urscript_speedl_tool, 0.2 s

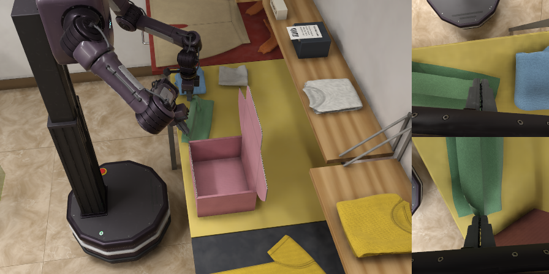R -92 1329 1206, 45 89 -5, 89 -45 -10, 2. L -81 1338 1403, 0 100 0, 7 0 100, 2. Base. Camera 1397, -1 75 66, 100 1 0

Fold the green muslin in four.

speedl(in_tool([-0.003, 0.036, -0.025, 0.00, -0.03, 0.01]), a=5) # right
rq_move(244) # right
speedl(in_tool([-0.033, -0.008, -0.054, 0.02, -0.03, 0.06]), a=5) # left
rq_move(255) # left
set_base([0.000, 0.000, 0.00])
